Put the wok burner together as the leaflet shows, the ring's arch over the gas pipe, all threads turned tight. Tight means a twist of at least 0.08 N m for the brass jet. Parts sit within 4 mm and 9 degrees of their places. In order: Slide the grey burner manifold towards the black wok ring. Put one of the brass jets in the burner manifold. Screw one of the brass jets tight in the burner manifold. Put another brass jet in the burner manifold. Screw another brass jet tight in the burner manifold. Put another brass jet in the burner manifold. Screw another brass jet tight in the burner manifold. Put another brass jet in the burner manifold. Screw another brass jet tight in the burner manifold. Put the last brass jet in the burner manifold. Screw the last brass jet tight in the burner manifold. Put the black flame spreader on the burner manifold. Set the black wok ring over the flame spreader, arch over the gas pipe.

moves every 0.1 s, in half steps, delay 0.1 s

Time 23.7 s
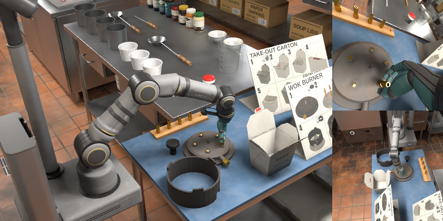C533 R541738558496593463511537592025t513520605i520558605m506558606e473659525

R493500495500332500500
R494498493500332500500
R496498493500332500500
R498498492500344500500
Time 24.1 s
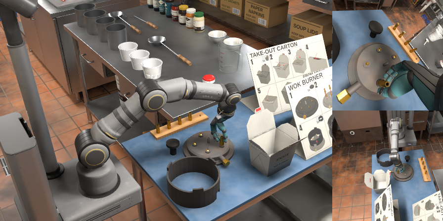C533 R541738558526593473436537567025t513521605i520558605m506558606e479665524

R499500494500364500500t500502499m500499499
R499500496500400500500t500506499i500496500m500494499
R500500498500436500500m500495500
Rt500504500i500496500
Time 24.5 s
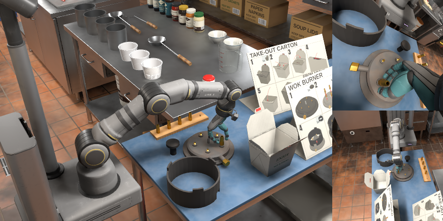C533 R541738557537593499407537505022t513522604i520557605m506557605e480668525

Rt500503500m500496500
Rt500503500i500501500m500495500
Rt500504500m500499500
Rt500501500i500499500
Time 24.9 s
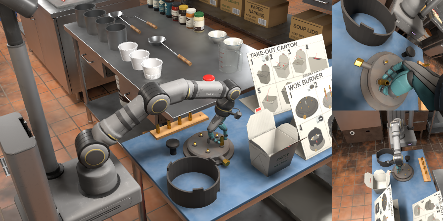C533 R541738558537593504408537492014t513527604i520555605m506552606e480668525

Rt500505498i500496499m500497498
hold
Rt500504499m500497499
R502498498500506500500t500505499
R502496498498532500500m499497499
R503496497498566500500t501507498i499496499m499496498
R504496499498606500500m500495498
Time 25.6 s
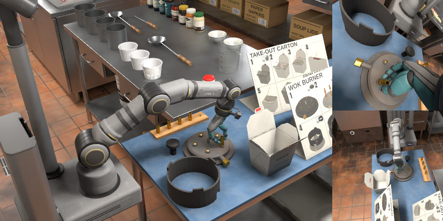C533 R541738558537593502407537495013t513528604i520554605m506552605e480668525

R502498502500636500500t502508498i499495499m500495498e493486495
R504498501500656502500t502508497i499494499m500494498
R504498501500666502500i499495499
R506498501502668502500t503509497
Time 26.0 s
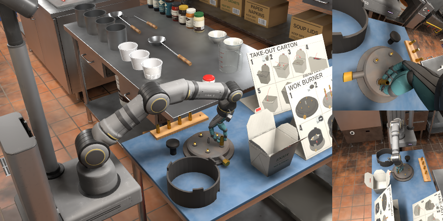C533 R541738557532593480421537548012t512528604i520554605m505552605e480667525

R506498499502670500500
R506498499502670500500
R505498497502670500500
R505498497502670500500
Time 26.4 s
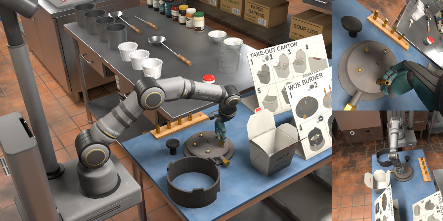C533 R542738557505593463487537592011t512528604i520553605m505551605e476662524

R505498495502670500500e451466537
R503498495502670500500
R503498495502668498500
R501498494502668498500
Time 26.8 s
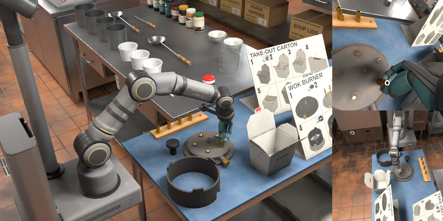C533 R542738557475593473563536568011t512528604i520553605m505551605e469656528

R501498494500668498500
R499498494500670498500
R499498496500670498500
R497498497498670498500
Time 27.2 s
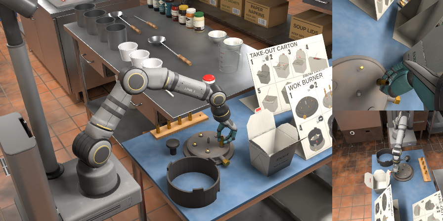C533 R541738556464593502593536495011t512528604i520553605m505551605e463656537

R497498497498670498500e489554566
R498498498498670498500
R496498499498668498500
R496498501498668498500t504509498
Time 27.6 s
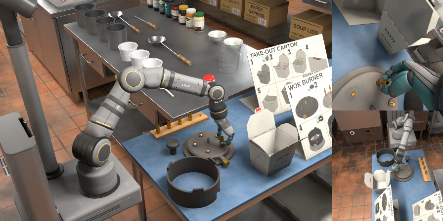C533 R541738557479593529555536424011t512528604i520553605m505551605e460663547

R496498501498664500500
R496500501498648500500
R498500500498622500500t503506498i500497499m500496498
R500500500498584500500t501501500i500499500m500498500
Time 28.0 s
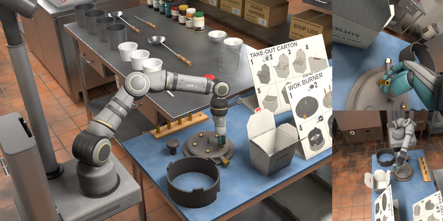C533 R541738557508594534479535409011t512529604i520552605m505552606e464671550

R502500500500548500500t500499500i500501500m500501500
Rt500498500i500502500
Rt500498500i500502500m500502500
R502500498500504502500t500497500i500503500m500503500
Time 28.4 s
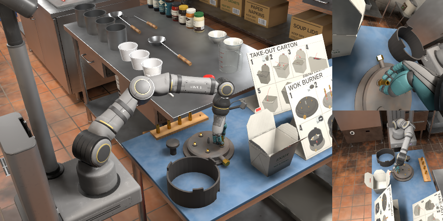C533 R541738557520594528448534422014t512527604i520553605m505553606e468675550

Rt500496500i500504500m500504500
Ri500502500m500504500
R500500500500500500500t500497500
R500498500500494500500t501498500
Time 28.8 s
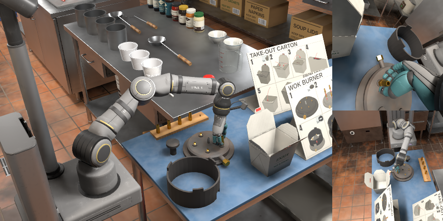C533 R541738557520594528446534423020t512524604i520557605m505556606e468675549

R500498500500468500500
R502498500502434500500
R504498499502394500500i500501500
R506498499502364500500t500499500e462458504
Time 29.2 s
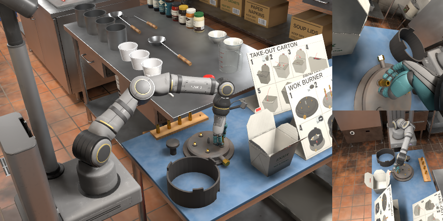C533 R541738557516594530456534417023t512522604i520557605m505558606e467674550

R506498499500344500500
R506498499500336500500
R506500501500332500500
R505500503500332500500
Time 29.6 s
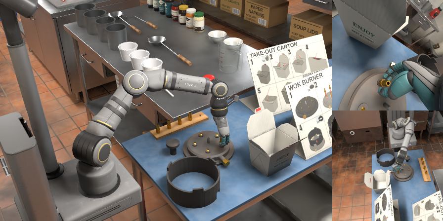C533 R541738557491594534524535409024t512521604i520558605m505558606e462667549

R505500503500332500500
R503498503500332500500
R503498505500332500500
R501496506500332500500
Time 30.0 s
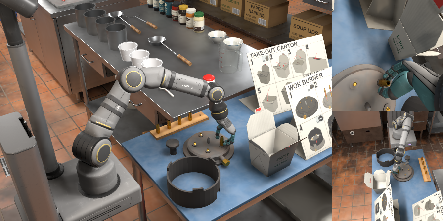C533 R541738557467593515585536461024t512521604i520558605m505558606e461659542

R499498506500332500500
R499496506502332500500e539498441
R497496505502332500500
R497498505502332502500
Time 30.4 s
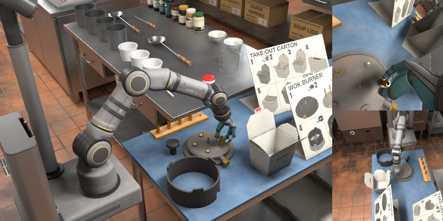C533 R541738557467593483584537540024t512521604i520558605m505558606e466655532

R495498503500332502500
R494498501500332502500
R494498499500332500500
R495498497500332500500
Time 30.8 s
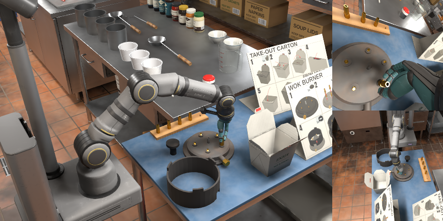C533 R541738557491593464522537590024t512521604i520558605m505558606e473659526

R495500495500332500500
R495500495500332500500
R494500493500332500500
R496500493500338500500
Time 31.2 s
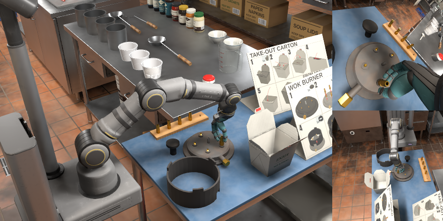C533 R541738557523593470444538574024t512521604i520558605m505558606e478665524

R499500494500354500500
R499498494500380500500t500503500i500497500m501496499
R499500496500418500500t500504500i500496500m501494499
R500498498500452500500t500504500i500496500
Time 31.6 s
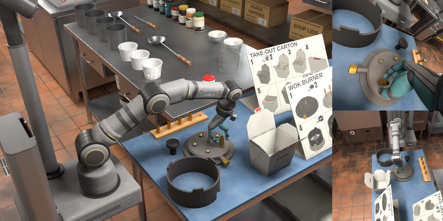C533 R541738557537593496408538511024t512521604i520557605m505558606e480668525

Rt500504500i500496500m500495500
Rt500503500i500496500m499500500
Rt500503500i500496500m500501500
Rt500504500i500501500
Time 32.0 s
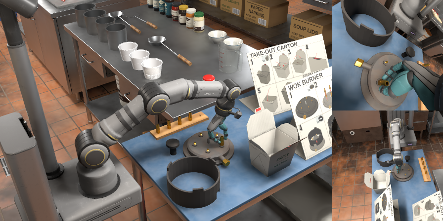C533 R541738557537593504408538492014t513526604i520553605m506553606e480668525

Rt500504500i500501500m500501500
Rt500503499i500497499m500498499
R500500500500508500500t501506498i499494499m500495499
R500502500498534500500
R502502502498566500500t501505498i499496499m500497499
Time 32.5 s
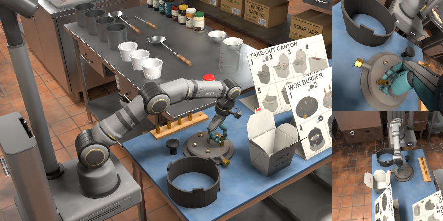C533 R541738557537593503408537493012t513528604i520552605m506553605e480668525

R505502503498606500500t501506498
R505502505500636500500t501507498m499497499e493488497
R505500505502656502500t501508498i499496499m499496499
R507500505502664502500t502509497m500495498
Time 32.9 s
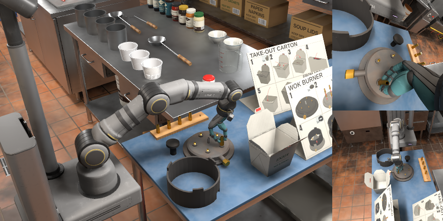C533 R541738557535593486413537532012t512528604i520551605m506553605e480668525

R507500503502668502500
R509500502502668500500t502510497i499495498m500495498
R508500500502668500500
R508500498502668500500
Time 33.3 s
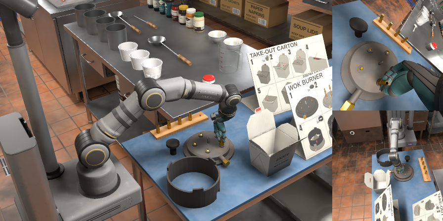C533 R541738557508593464478537590011t512528604i520550605m505552605e477663524

R507500496502668500500
R507500494502668500500
R505500495500668500500e451476547
R505500493500668500500
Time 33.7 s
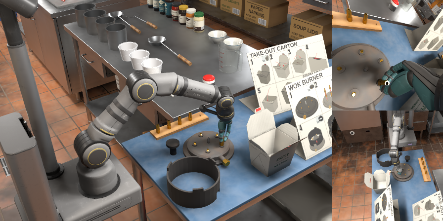C533 R541738557478593471556536575011t512528604i520550605m505552605e471657526

R503500493500668498500
R500500492500668498500
R500500492500668498500
R499500494498668498500
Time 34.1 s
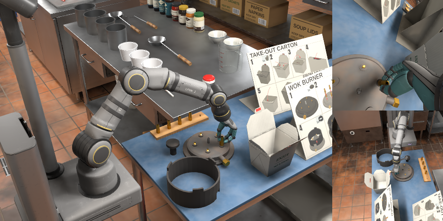C533 R541738557464593499593536504010t511528604i520550605m505552605e464656535

R497500495498668498500
R497500495496668499500e489556566
R495500497498668498500
R496500499498668500500
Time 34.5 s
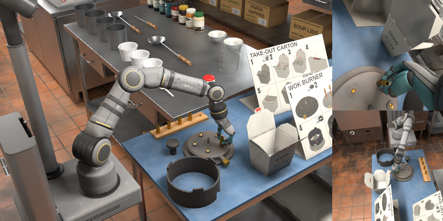C533 R541738557477593527562536430010t511528604i520550605m505552605e460661545

R494500499498668500500t504510497i499497499
R494500501498662502500
R496502501497646503500
R497502503498620502500t503507498m500496498
